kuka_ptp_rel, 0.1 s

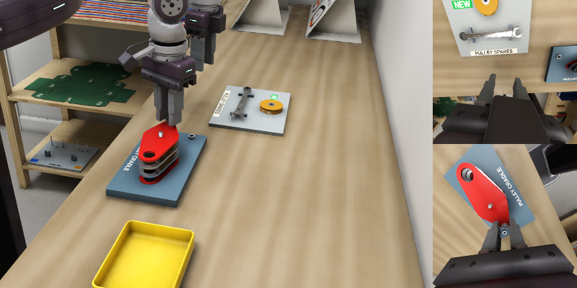R joints -34 39 34 82 0 25 -38, 398 36 90, -1 0 -100, -95 32 0, 22. L joints 10 26 34 103 0 17 -18, 390 251 124, -1 0 -100, -14 -99 0, 40. Torso joints 866. Base. Camera 725 -704 517, -25 82 -52, 95 32 4

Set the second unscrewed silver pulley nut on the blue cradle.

R: PTP_REL {A1 0.02, A2 0.03, A3 -0.05, A4 -0.04, A5 0.11, A6 0.05, A7 12.21}
